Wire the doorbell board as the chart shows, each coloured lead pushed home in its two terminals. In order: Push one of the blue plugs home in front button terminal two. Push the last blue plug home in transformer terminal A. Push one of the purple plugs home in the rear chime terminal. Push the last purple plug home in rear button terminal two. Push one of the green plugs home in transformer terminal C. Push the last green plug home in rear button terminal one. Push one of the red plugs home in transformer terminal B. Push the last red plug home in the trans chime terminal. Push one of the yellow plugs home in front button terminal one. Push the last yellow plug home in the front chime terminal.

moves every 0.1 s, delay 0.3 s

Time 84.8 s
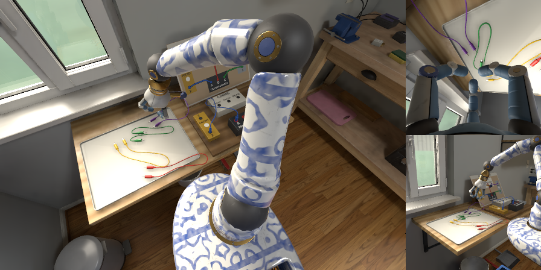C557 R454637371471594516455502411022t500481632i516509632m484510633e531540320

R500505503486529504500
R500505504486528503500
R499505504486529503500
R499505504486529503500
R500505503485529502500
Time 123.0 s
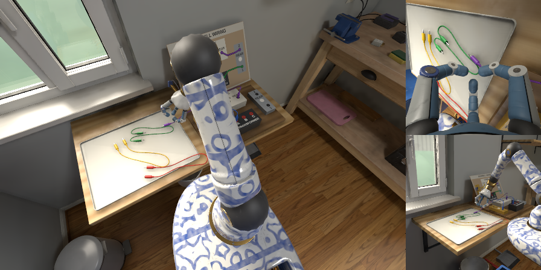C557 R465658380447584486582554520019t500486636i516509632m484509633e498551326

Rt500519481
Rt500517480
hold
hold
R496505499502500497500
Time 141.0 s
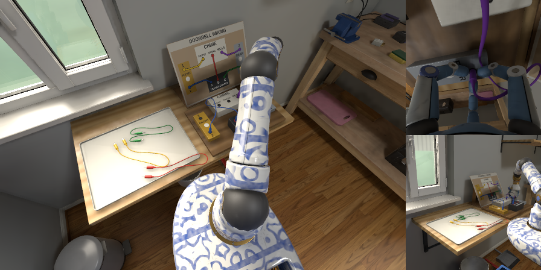C557 R571661421501600504520496598023t500480633i517510633m483510633e537573348

R500497500
R500495500
R500492500
R500484500
R500475499
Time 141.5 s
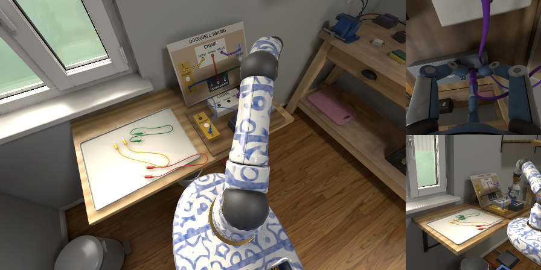C557 R571661421501600504520496598023t500481633i517510633m483510632e537572348

R498470498501499501500
R493467496503497502500
R484466492508493504500
R475467487513489506500
R468472483515486506500
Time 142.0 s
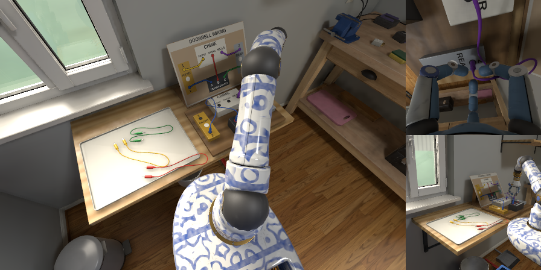C557 R570649421500600505519495598023t500481633i517510633m483510632e537565344

R463479481516485504500
R457489479517484503500
R452497477517483501500
R451501477516483499500
R450501477515483498500
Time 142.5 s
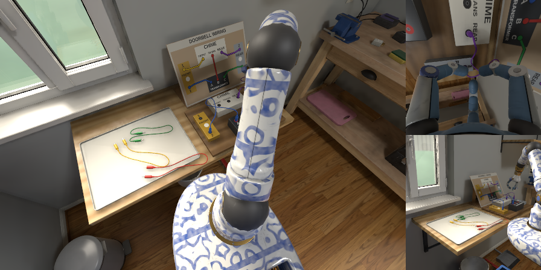C557 R554634414489595530498470595023t500481633i517510633m483510632e533542322

R451501477515483495500
R452501477514483492500
R451501477512483490500
R452501478510484488500
R457501480507485487500
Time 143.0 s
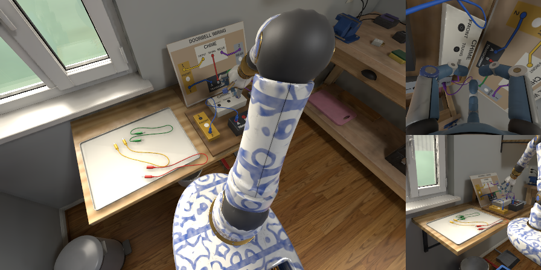C557 R527634402481583552468445577023t500481633i517510633m483510632e531532303

R462501482504487488500
R467500486503490489500
R473500489502492491500
R478500491500494493500
R481501491500495493500
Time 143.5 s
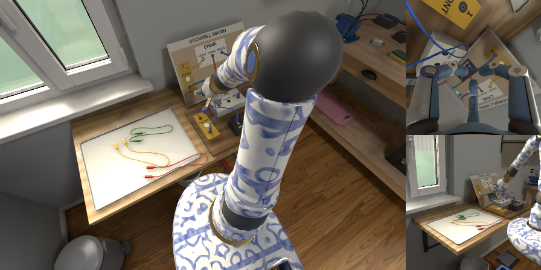C557 R504634392484579559437446556023t500481633i517510633m483510632e522529294

R480501492500495492500
R477501490499494491500e478502491
R469500487498492488500e475503489
R463499485497490485500e469505487
R456499483496489483500e465507487
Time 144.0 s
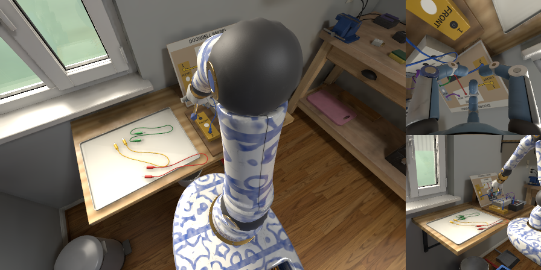C557 R492634386490581558424456547023t500481633i517510633m483510632e511530289

R452499481494489481500e465510490
R450499480492489481500
R449499480491490481500
R450500480489491482500
R450501480488491482500
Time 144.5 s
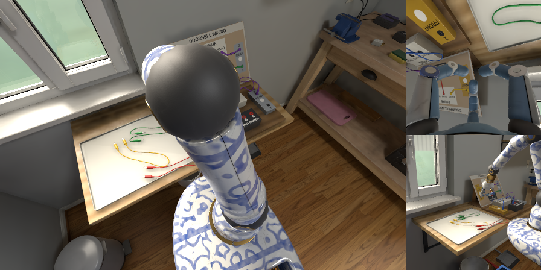C557 R470634377505586551407486533023t500481633i517510633m483510632e494534284

R453507482487491483500
R457515482485491483500
R462523485485492484500
R464529487485493484500
R465532488484494485500
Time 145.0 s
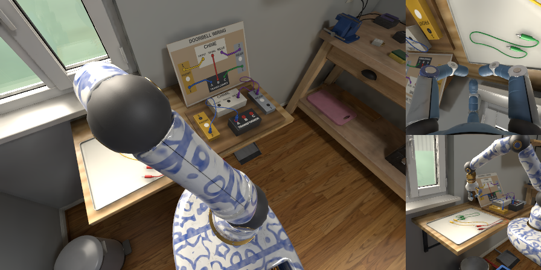C557 R444636366527590534404524515023t500481633i517510633m483510632e473547288

R466533488484494486500
R471529489486495489500
R476523491490497493500
R485515495495499497500
R492508497
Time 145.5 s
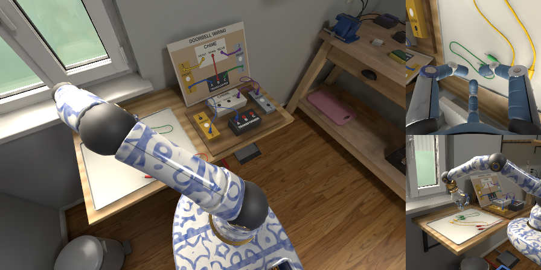C557 R426653357550585513415551492023t500481633i517510633m483510632e454576301

hold
R499500500500500500500
hold
hold
hold
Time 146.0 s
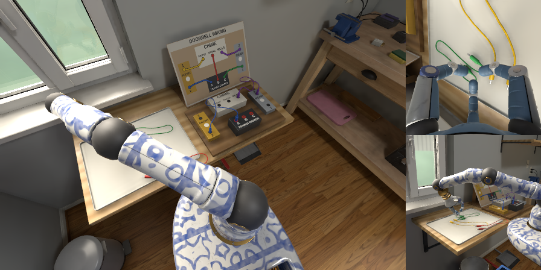C557 R420659355554584508417555487023t500481633i517510633m483510632e451586305

Rt500512503
Rt500515502
Rt500521492
Rt500523484
Rt500522482
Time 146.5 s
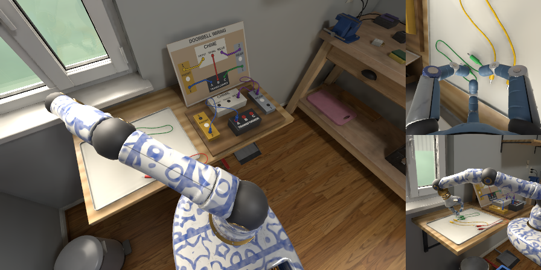C557 R420658355554584508417555487017t500490636i517510633m483510632e452586305

Rt500520480
Rt500517480
Rt500511486
hold
hold
